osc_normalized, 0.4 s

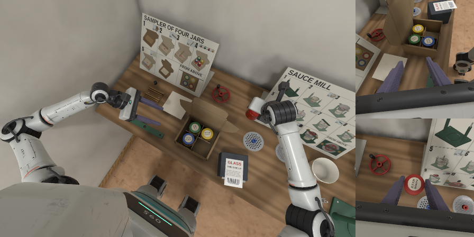R 667 -160 940, 44 7 -89, 1 -100 -7, 55. L 428 211 935, 26 -66 -71, -93 -38 0, 63. Base. Camera 273 -30 1624, 25 22 -94, 50 -86 -6

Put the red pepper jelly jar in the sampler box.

[-0.584, -0.171, 0.038, 0.131, 0.136, 0.237, 0.30, 0.000, 0.000, 0.000, 0.000, 0.000, 0.000, 0.02, 0.000, 0.000, 0.000]
